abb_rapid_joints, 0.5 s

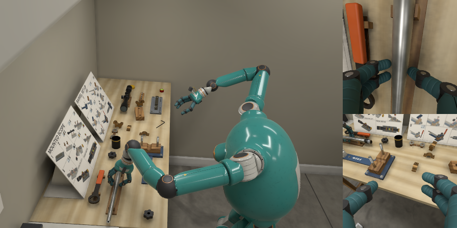R joints 82 124 -77 130 131 -18 59, 450 -330 201, 67 47 -58, 58 -82 -1, 72, tips 0 -45 145, 12 44 146, -12 44 146. L joints 83 53 -61 84 -115 82 -117, 625 219 34, 31 7 -95, -92 -24 -32, 26, tips 0 21 144, 12 -22 145, -12 -22 145. Torso joints 451. Base. Camera 121 1409 1186, 19 -85 -50, -96 -25 7
T_ROB_R: MoveAbsJ [81.8,123.6,-76.9,130.3,130.7,-18.3,59.2], vmax, fine, tool0;
T_ROB_R: g_MoveTo 71.8;
T_ROB_R: Set_thumb [0.0,-45.2,145.3];
T_ROB_R: Set_index [11.5,43.8,146.4];
T_ROB_R: Set_middle [-11.5,43.7,146.5];
T_ROB_L: MoveAbsJ [82.8,52.6,-60.8,84.0,-115.4,81.5,-116.7], vmax, fine, tool0;
T_ROB_L: g_MoveTo 26.0;
T_ROB_L: Set_thumb [0.0,21.2,143.5];
T_ROB_L: Set_index [11.5,-21.9,145.3];
T_ROB_L: Set_middle [-11.5,-21.9,145.3];
Set_torso [450.7];
Set_base [0.0,0.0,0.0];

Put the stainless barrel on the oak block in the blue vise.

T_ROB_R: g_MoveTo 72.1;
T_ROB_R: Set_thumb [0.0,-44.9,145.3];
T_ROB_R: Set_index [11.5,43.7,146.4];
T_ROB_R: Set_middle [-11.5,43.5,146.5];
T_ROB_L: MoveAbsJ [82.7,52.6,-60.8,84.0,-115.5,81.5,-116.7], vmax, fine, tool0;
T_ROB_L: g_MoveTo 27.2;
T_ROB_L: Set_thumb [0.0,22.8,145.0];
T_ROB_L: Set_index [11.5,-20.9,146.4];
T_ROB_L: Set_middle [-11.5,-20.9,146.4];
Set_base [0.1,-0.1,0.0];
